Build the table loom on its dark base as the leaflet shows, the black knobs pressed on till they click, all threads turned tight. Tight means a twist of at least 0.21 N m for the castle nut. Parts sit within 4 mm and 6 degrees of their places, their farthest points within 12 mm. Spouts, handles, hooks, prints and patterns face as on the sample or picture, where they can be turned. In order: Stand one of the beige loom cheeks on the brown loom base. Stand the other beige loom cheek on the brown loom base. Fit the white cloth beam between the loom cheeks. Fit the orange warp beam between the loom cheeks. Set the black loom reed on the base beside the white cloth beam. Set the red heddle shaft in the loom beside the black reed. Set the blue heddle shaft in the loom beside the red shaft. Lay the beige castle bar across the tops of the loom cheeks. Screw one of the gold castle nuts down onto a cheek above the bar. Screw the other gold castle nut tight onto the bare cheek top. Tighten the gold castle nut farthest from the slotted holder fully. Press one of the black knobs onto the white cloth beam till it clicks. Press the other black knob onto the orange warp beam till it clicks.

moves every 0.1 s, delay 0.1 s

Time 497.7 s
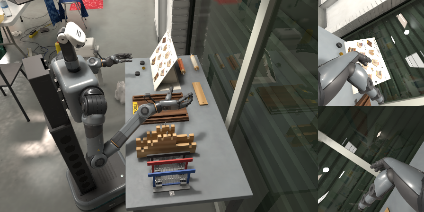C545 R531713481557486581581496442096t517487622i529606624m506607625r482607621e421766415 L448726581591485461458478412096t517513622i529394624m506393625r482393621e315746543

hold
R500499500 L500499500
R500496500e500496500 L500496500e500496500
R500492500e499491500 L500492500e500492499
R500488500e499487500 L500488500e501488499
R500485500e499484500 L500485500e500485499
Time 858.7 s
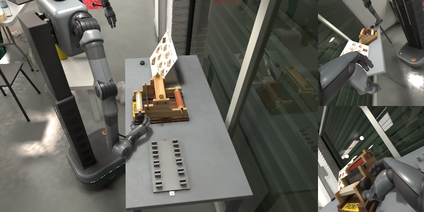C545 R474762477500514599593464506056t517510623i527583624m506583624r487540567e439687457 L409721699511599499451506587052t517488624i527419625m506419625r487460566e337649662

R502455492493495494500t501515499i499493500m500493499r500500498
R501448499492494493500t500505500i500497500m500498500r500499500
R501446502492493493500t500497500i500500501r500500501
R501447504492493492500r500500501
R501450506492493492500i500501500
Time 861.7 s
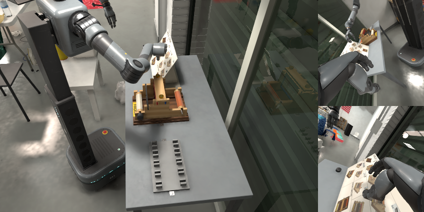C545 R502721587497593536521466592052t517512623i527581625m506581624r487540567e472664463 L409721699511599500451506587052t517488624i527419625m506419625r487460566e337649662

R470514544491494492500
R469515543491494492500
R469515542491494492500
R468515542491494493500
R468515542492494493500
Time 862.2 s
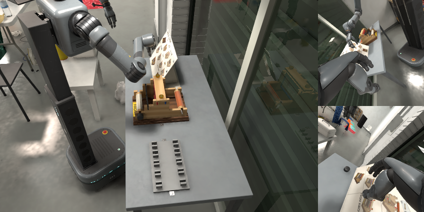C545 R486730611508598518505481598052t517512623i527581625m506581624r487540567e472683486 L409721699511599499451506587052t517488624i527419625m506419625r487460566e337649662

R469515542492494492500
R471514540492494493500
R474512534493495494500
R480509526495496495500
R487506516497497497500
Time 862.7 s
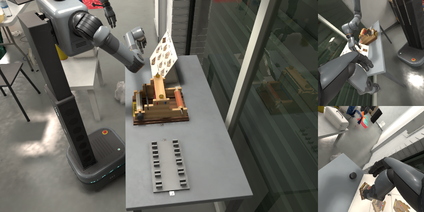C545 R472737630519598505494496600052t517512623i527581625m506581624r487540567e469688514 L409721699511599499451506587052t517488624i527419625m506419625r487460566e337649662

R493503508498498498500
R497501503
hold
hold
hold
R500504499e501504499 L500504500e500504500
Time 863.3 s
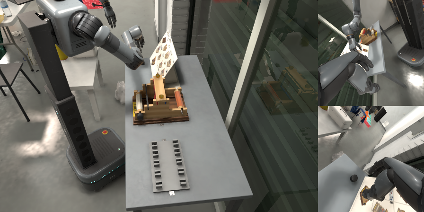C545 R469739635522597502490500600052t517512623i527581625m506581624r487540567e467688521 L409721699511599499451506587052t517488624i527419625m506419625r487460566e337649662

R500512499e501512499 L500512500e500512500
R501520500e500519500 L500520499e500519500
R501525500e499521500 L500525500e500523500
R500525500e499521500 L500525500e501523500
R500522500e499521500 L500522500e500521500
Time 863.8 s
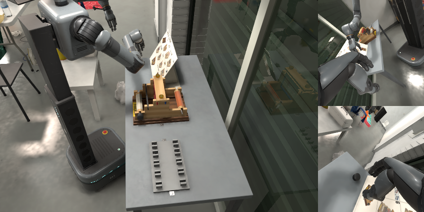C545 R469747635522598502491500600052t517512623i527581625m506581624r487540567e467695520 L409729699511599499451506587052t517488624i527419625m506419625r487460566e337657662

R500518500e500520500 L500518500e499519500
R500511500e502517500 L500511499e498515500
R500503500
hold
hold
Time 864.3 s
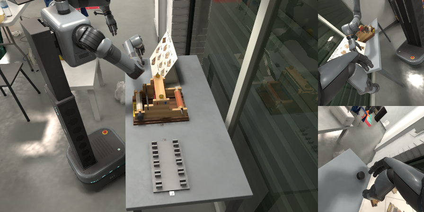C545 R469755635522598502491500600052t517512623i527581625m506581624r487540567e468704521 L409738699511599499451506587052t517488624i527419625m506419625r487460566e337666662

hold
hold
R499503503500503500500t500498500i500502500m500502500
R499505507500507500500
R498507513500512501500
